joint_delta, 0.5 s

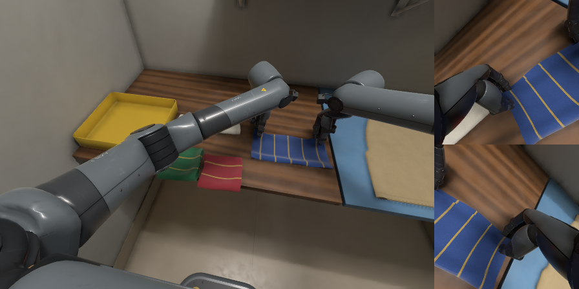R joints 82 60 -96 86 89 -57 44, 638 -247 32, -41 1 -91, 91 0 -41, 19, tips 17 29 123, 25 65 125, 6 65 125, -13 41 67. L joints 62 10 -49 62 45 -88 52, 635 -40 28, -43 -3 -90, -90 1 43, 19, tips 17 -29 124, 25 -65 125, 6 -64 125, -13 -40 67. Torso joints 596. Base. Head 11 50. Camera 126 15 546, 62 13 -77, 20 -98 0

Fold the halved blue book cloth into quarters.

R513506512499512479491516t500491500i501508500m500508500r500500499 L517501511500507483497516t500508500i501492500m500492500r500500500 B500500500
